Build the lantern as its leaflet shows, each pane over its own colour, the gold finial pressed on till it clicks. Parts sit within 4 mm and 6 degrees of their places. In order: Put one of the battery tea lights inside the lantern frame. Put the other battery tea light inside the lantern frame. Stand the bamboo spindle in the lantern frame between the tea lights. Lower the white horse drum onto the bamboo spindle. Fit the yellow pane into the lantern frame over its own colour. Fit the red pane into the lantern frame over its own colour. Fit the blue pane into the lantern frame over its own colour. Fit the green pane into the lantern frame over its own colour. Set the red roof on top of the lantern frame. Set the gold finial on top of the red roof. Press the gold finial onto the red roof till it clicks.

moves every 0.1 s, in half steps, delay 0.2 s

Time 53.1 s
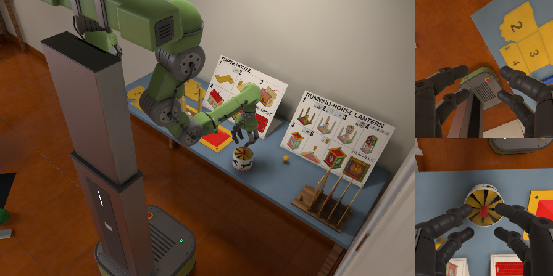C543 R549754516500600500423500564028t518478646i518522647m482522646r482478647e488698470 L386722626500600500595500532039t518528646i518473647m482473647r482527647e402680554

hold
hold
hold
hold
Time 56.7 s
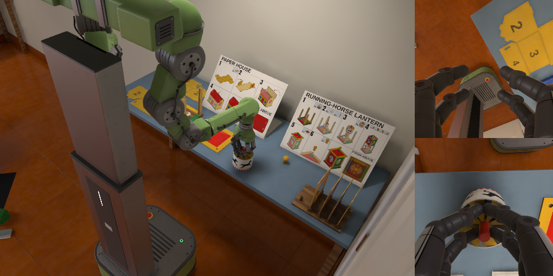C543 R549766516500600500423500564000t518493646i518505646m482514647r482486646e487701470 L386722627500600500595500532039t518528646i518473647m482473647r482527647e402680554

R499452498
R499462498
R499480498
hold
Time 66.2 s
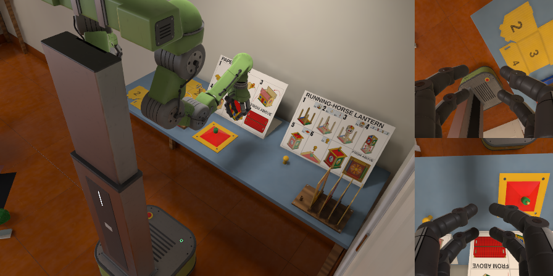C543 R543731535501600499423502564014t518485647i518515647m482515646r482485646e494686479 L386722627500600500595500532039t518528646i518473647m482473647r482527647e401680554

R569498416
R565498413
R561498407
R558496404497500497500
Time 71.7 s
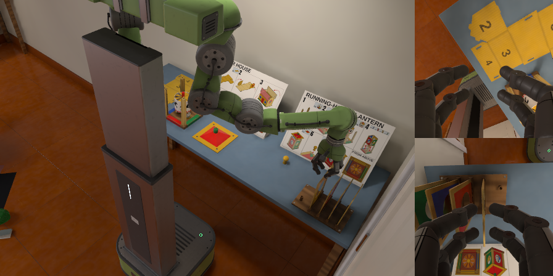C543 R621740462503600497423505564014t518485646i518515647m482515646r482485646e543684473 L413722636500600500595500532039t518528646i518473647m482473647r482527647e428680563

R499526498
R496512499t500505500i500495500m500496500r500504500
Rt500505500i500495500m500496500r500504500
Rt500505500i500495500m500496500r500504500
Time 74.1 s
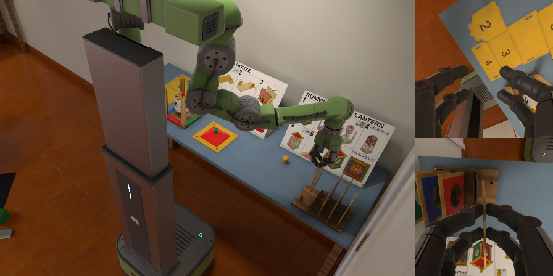C543 R616731474503600498416504553000t518494646i518508647m482507646r482494646e539681477 L413722636500600500595500532039t518528646i518473647m482473647r482527647e428680563

R463474596499474502500
R463476596501476502500
R463478596501478502500
R463478596501478502500
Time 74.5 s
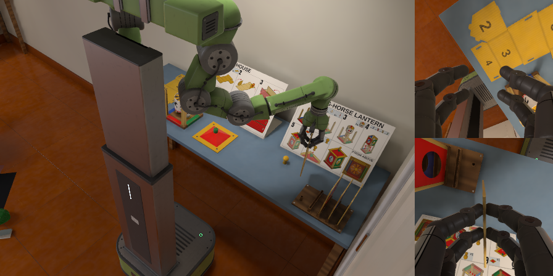C543 R608726496503600497407504536000t518494646i518508647m482507646r482494646e533680482 L413722636500600500595500532039t518528646i518473647m482473647r482527647e428680563

R463478596501478502500e494482521
R461480595501480502500e495482524
R458482594501480502500
R454482593501482502500
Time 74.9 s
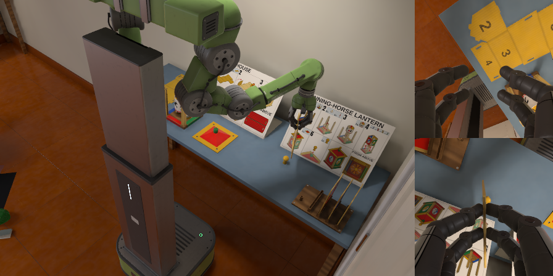C543 R601722515502600497402503522000t518494646i518508647m482507646r482494646e531677485 L413722636500600500595500532039t518528646i518473647m482473647r482527647e428680563

R451482588502482501500
R446482584502482501500t500521487i500467479m500470482r500527483
R442482577502484501500
R439482572501484502500
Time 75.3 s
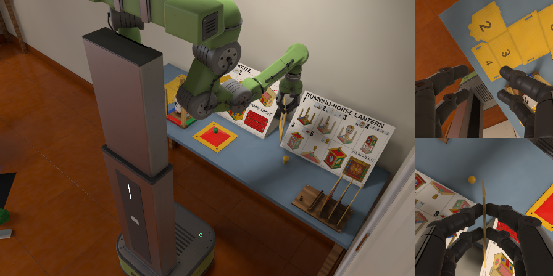C543 R591718536502600497400502508000t518494646i518508647m482507646r482494646e530675491 L413722636500600500595500532039t518528646i518473647m482473647r482527647e428680563

R433482570501482502500
R427482570501482502500
R422482567501482502500
R419482563500482500500
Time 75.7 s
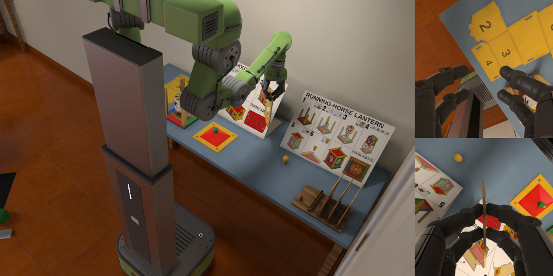C543 R574714554502600497400501493000t518494646i518508646m482507646r482494646e527672498 L413722636500600500595500532039t518528646i518473647m482473647r482527647e428680563

R415480560502480501500
R415480556501480502500 L499498498
R413478554501480502500
R413478554501478502500
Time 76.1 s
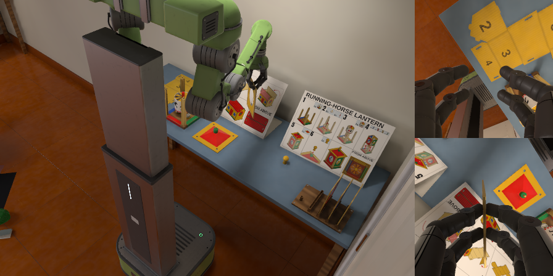C543 R558710567502600497402502480000t518494646i518508646m482507646r482494646e524671502 L413722636500600500595500532039t518528646i518473647m482473647r482527647e428680563

R414478552501478502500
R414478552501478502500
R413476554501476502500
R415474554501476502500
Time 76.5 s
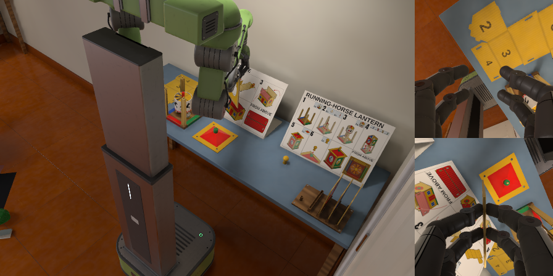C543 R539706579502600498407501464000t518494646i518508646m482507646r482494646e520667509 L413722636500600500595500532039t518528646i518473647m482473647r482527647e428680563

R415474554501476502500
R416474557501474502500e474464551
R418472559501472502500e472450552
R420472560501474502500e471452556
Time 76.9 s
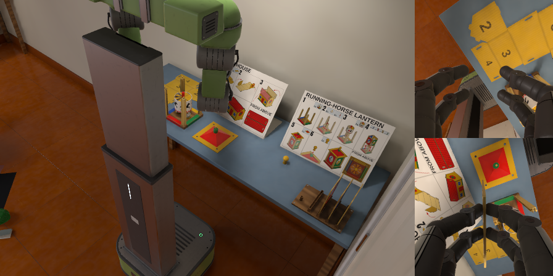C543 R519700592501600497415500447000t518494646i518508646m482507646r482494646e515662519 L413722636500600500595500532039t518528646i518473647m482473647r482527647e428680563

R421472562501474502500e468460559
R424476561503474503500
R437490552503476503500t500522487i500466478r500527484
R453508540503482503500
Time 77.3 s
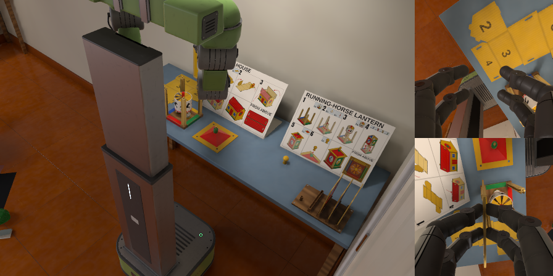C543 R501695606501600497428498431000t518494646i518508646m482507646r482494646e508652532 L413722636500600500595500532039t518528646i518473647m482473647r482527647e428680563

R472520523504490501500
R491526510502494501500
R500516500
hold
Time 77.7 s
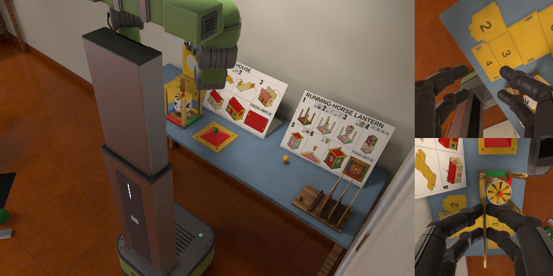C543 R492697614500600497436498423000t518494646i518508646m482507646r482494646e502649540 L413722636500600500595500532039t518528646i518473647m482473647r482527647e428680563

R501500496
hold
R501502498
R504510499
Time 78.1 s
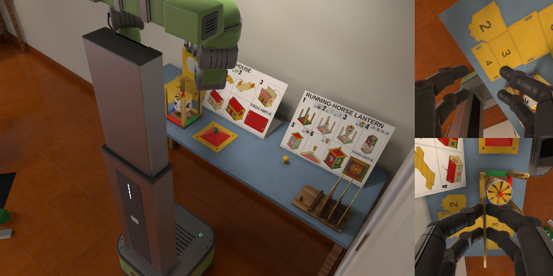C543 R492699615500600498437498422000t518494646i518508646m482507646r482494646e502651541 L413722636500600500595500532039t518528646i518473647m482473647r482527647e428680563

R507520498
R506524495
R503522497502500501500
R501518496
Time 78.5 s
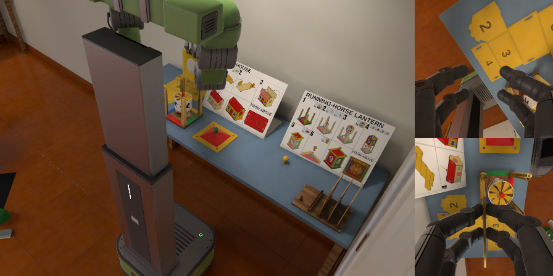C543 R492703615500600497437498422000t518494646i518508646m482507646r482494646e503654541 L413722636500600500595500532039t518528646i518473647m482473647r482527647e428680563

R501514496
R501506496r500526485
hold
hold
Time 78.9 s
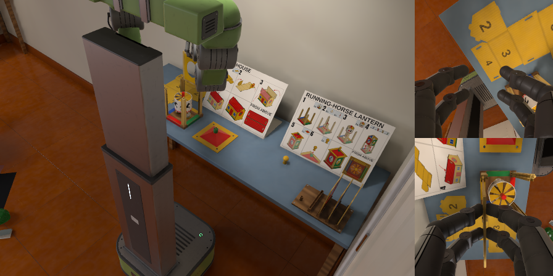C543 R493706615500600498437498422000t518494646i518508646m482507646r482494646e503656540 L413722636500600500595500532039t518528646i518473647m482473647r482527647e428680563

R501498498
hold
hold
hold
hold
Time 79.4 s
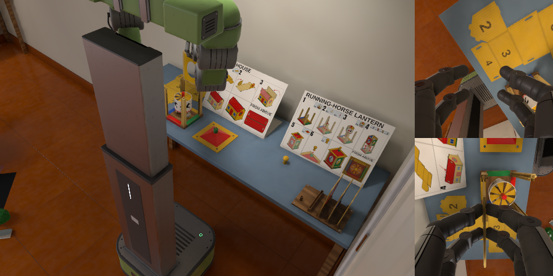C543 R493706615500600498437498422000t518494646i518508646m482507646r482494646e503656540 L413722636500600500595500532039t518528646i518473647m482473647r482527647e428680563

R502498494
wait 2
R501498496
hold
R501498496
R501506496
R499520496498500499500
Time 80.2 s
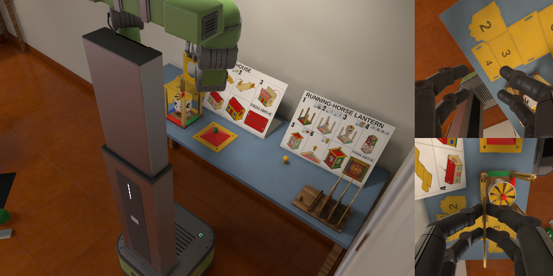C543 R493706615500600498437498422000t518494646i518508646m482507646r482494646e503656540 L413722636500600500595500532039t518528646i518473647m482473647r482527647e428680563

R499542498
R499566498
R501584496
R501594496
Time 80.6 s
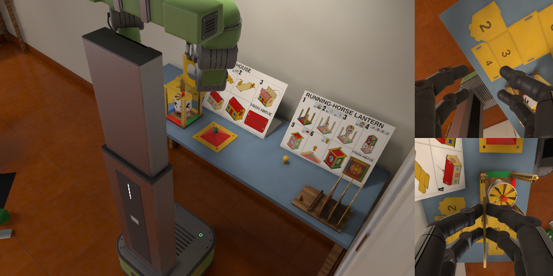C543 R493711615500600497437498422000t518494646i518508646m482507646r482494646e503658540 L413722636500600500595500532039t518528646i518473647m482473647r482527647e428680563

R501596496
R501592496
R501576496
R501554496
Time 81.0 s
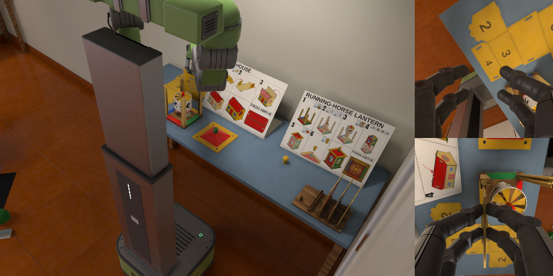C543 R493731615500600497437497422000t518494646i518508646m482507646r482494646e503668540 L413722636500600500595500532039t518528646i518473647m482473647r482527647e428680563

R501536496
R501524496
R501514496t500512494i500481491m500484493r500514494
R501506498t499500500i500499500m500499500r500501500
